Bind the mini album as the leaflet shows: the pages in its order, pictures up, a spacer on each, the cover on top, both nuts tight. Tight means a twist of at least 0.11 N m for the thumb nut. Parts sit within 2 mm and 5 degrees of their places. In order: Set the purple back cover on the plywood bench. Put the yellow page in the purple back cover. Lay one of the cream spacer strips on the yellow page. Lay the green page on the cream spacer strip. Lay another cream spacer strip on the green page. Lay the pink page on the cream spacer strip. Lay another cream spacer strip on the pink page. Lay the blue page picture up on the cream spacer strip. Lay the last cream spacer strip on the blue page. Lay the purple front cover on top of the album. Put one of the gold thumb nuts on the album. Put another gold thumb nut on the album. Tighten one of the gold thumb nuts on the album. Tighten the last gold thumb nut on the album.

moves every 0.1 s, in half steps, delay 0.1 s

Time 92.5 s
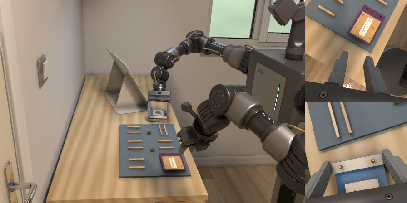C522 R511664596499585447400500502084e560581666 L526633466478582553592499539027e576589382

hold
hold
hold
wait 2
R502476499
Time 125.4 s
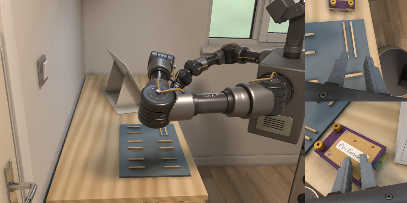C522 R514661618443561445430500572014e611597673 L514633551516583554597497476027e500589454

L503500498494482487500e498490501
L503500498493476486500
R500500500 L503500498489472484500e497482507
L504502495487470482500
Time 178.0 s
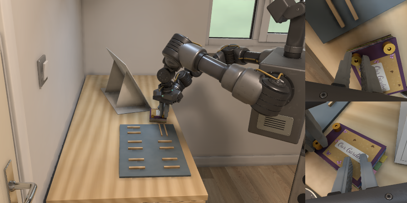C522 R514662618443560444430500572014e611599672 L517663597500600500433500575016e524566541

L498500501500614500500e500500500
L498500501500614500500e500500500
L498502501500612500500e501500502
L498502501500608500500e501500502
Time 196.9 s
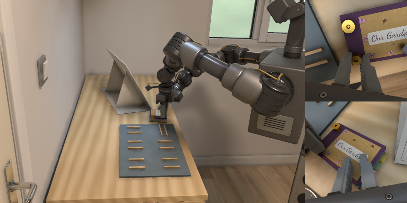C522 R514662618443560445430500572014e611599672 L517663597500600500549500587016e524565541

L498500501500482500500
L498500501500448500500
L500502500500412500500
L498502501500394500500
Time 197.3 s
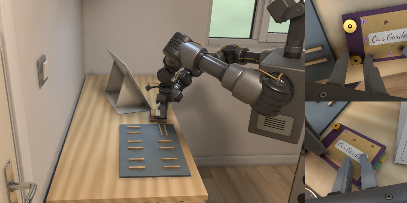C522 R514662618443560445430500572014e611599672 L517663597500600500525500597025e522568540

L497502499500390500500
L497502499500390500500
L498502501500390500500e493520497
L498502501499390498500e497512499
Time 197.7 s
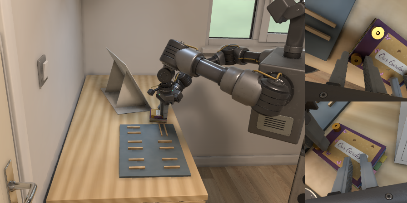C522 R514662618443560445430500572014e611599672 L517663597500600500449500586025e520573539

L498502501499390498500e501502502
L500502500500390500500
L500500500500390500500e500498500
L498502501500390500500e501500502
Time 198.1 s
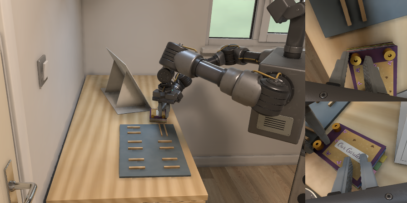C522 R514662618443560445430500572014e611599672 L517663597500600500403500522025e519574539

L498500501500390500500e502498503
L500502500499388498500e501502502
R503518501 L498500501500396500500e500500500
L498502501500436500500
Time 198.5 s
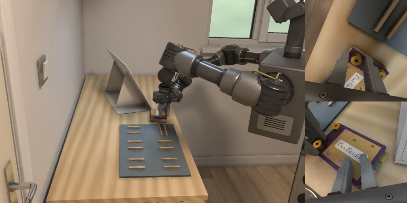C522 R514662618443560444430500572014e611599672 L517663597500600500416500446025e520574539

L498502501500474500500
R503516501
hold
L498502501500508500488
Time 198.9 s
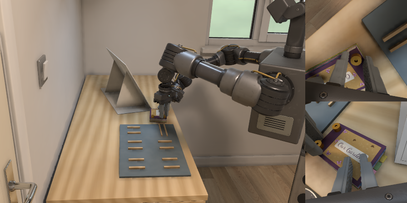C522 R514662618443560444430500572014e611599672 L517663597500600500428500430025e520575539

L498500501500546500500
L498500501499588498500
L498500501499608498500e512472506
L498500501500612500500
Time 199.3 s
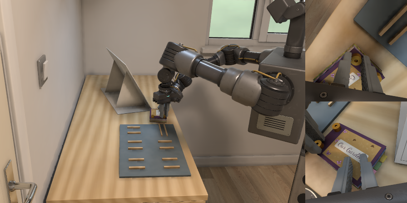C522 R514662618443560445430500572014e611599672 L517663597500600500406500465017e521572540

L498500501500612500500
L498500501500612500500e513472505
L498500501500610500500
L498500501500612500500e509482503
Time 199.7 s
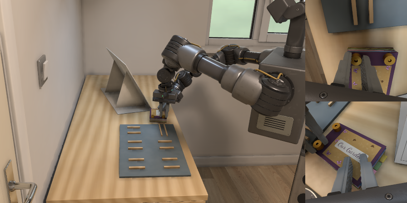C522 R514662618443560445430500572014e611599672 L517663597500600500411500545017e523566541

L498500501500612500500e503494501
L498500501500610500500e499500498
L498500501500612500500e500498500
L498500501500614500500e500498500
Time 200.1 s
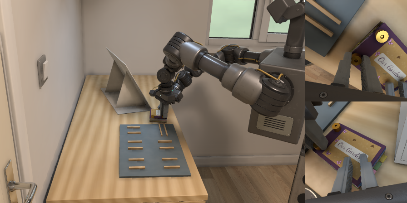C522 R514662618443560445430500572014e611599672 L517663597500600500471500596017e524565541

L498500501500612500500e499500498
L498500501500606500500e499500498
L498500501500566500500
L498500501500524500510
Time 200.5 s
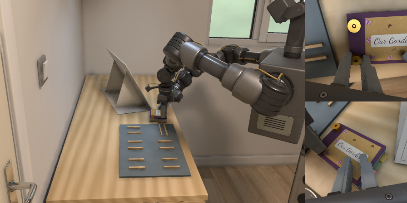C522 R514662618443560445430500572014e611598672 L517663597500600500545500589017e524565541

L498500501500500500508
L498500501500482500500
L500500500500446500500
L500502500500412500500
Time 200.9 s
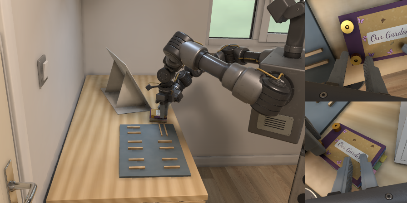C522 R514662618443560445430500572014e611599672 L517663597500600500540500592027e523566541

L498504501500394500500
L497504499500390500500
L497502499499390498500
L498500501499390498500
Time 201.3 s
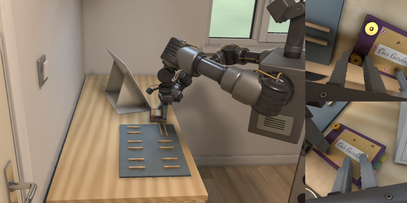C522 R514662618443560445430500572014e611599672 L517663597500600500466500594025e520572539

L498502501500390500500e498510501
L498502501500390500500e500500500
L498500501500390500500e501500502
L500502500500390500500e500500500
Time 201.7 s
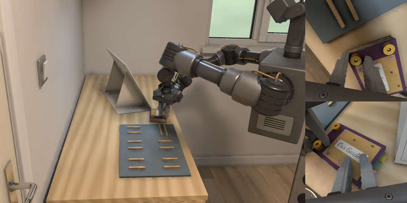C522 R514662618443560444430500572014e611599672 L517663597500600500409500542025e520574539

L498502501500390500500e500500500
L498502501500390500500e500500500
L498502501500388500500
L500502500500398500500e500500500
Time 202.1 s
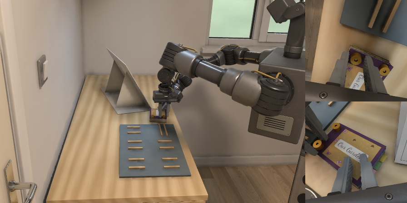C522 R514662618443560445430500572014e611599672 L517663597500600500407500463025e520575539

L498502501499436498500
L498500501500482500489
L500502500500540500500
L498500501500588500500
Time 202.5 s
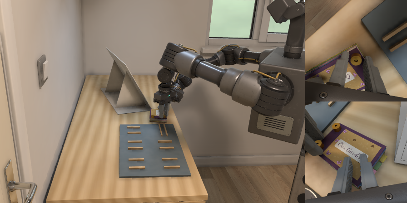C522 R514662618443560445430500572014e611599672 L517663597500600500425500434025e520574539

L498502501499608498500e512468504
L498500501500610500500
R503518501 L498500501500612500500
L498500501500612500497
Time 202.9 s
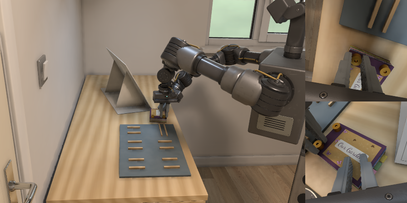C522 R514662618443560444430500572014e611599672 L517663597500600500400500505016e522568540

L498500501500614500500
R503516501 L498500501500612500500e505492504
L498500501500610500500
L498500501500612500500e501498502
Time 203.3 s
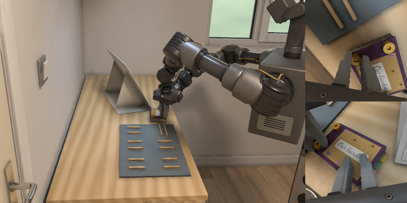C522 R514662618443560444430500572014e611599672 L517663597500600500436500577016e524565541

R503518501 L498500501500612500500e500500500
L498500501500610500500e500500500
L498500501500612500500e500500500
L500500500500606500500e497506499
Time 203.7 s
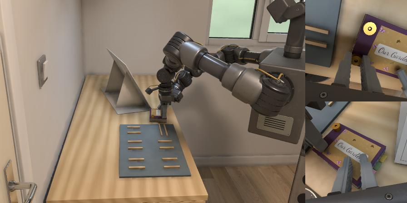C522 R514662618442560444430500572014e612599672 L517663597500600500511500599016e524565541

L500500500500566500500
L500500500500526500500
hold
hold
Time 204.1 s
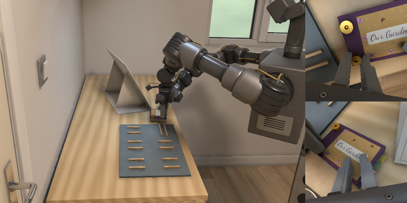C522 R514662618442560444430500572014e612599672 L517663597500600500550500587016e524566541

R502516499 L498500501500492500509
L498500501500480500500
L498500501500446500500
L500502500499412498500
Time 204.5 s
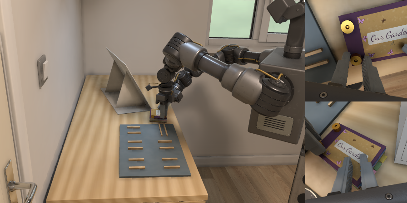C522 R514662618443560444430500572014e611599672 L517663597500600500540500592025e523567540

R503516501 L500504500499394498500
L496502501500392500500
L497502499500392500500
L498502501500390500500e494518499
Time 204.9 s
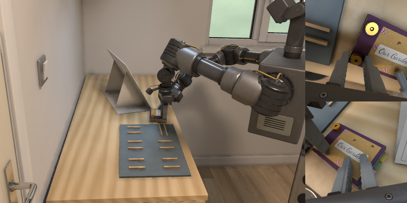C522 R514662618443560445430500572014e611599672 L517663597500600500457500590025e520573539

L498502501500388500500e501508504
L498502501500388500500e501500502
L500502500500390500500e499502498
L500502500499390498500e501500502
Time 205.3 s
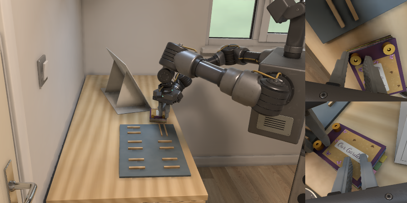C522 R514662618443560444430500572014e611599672 L517663597500600500409500541025e520574539

L498502501499390498500e500502500
L498502501500390500500e500500500
L498502501500390500500e500500500
R503518501 L498500501500398500500
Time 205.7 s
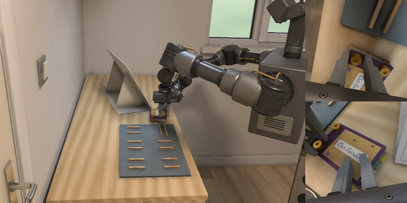C522 R514662618443560445430500572014e611599672 L517663597500600500407500463025e520574539

L498500501500436500500e498502497
L498502501500482500488
L498502501500540500500
L500502500499588498500
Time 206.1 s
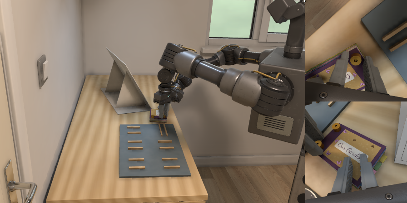C522 R514662618442560444430500572014e611599672 L517663597500600500425500434021e520574539

L498500501499610498500
L498500501500614500500e512472506
L498500501500612500500
L498500501500612500500
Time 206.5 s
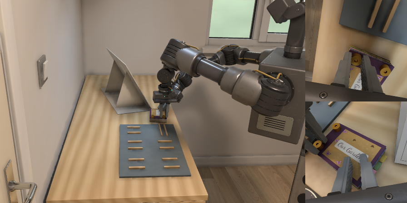C522 R514662618442560444430500572014e611599672 L517663597500600500400500506017e522569540

L498500501500610500500
L498500501500612500500
L498500501500612500500e504494502
L498500501500612500500e499500498
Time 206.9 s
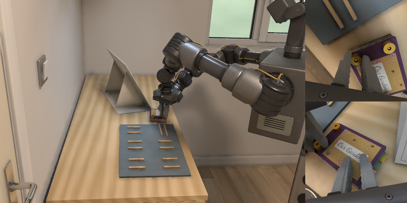C522 R514662618442560444430500572014e611599672 L517663597500600500435500576017e524565541

L498500501500612500500e499500498
L498500501500610500500e502494499
L498500501500612500500e499500498
L498500501500604500500
